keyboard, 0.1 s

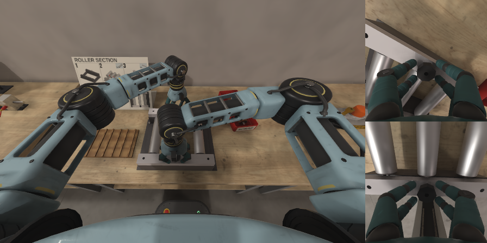R -28 458 178, 0 100 -1, 100 0 3, 36, tips 18 -26 131, 19 26 131, -19 26 131, -19 -27 131. L -24 459 434, 0 100 0, 86 0 50, 36, tips 18 26 131, 19 -26 131, -19 -26 131, -19 26 131. Base. Head 0 53. Camera 582, 0 80 60, 100 0 0

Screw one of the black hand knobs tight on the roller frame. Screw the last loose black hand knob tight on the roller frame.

R> q12 x1 L> q12
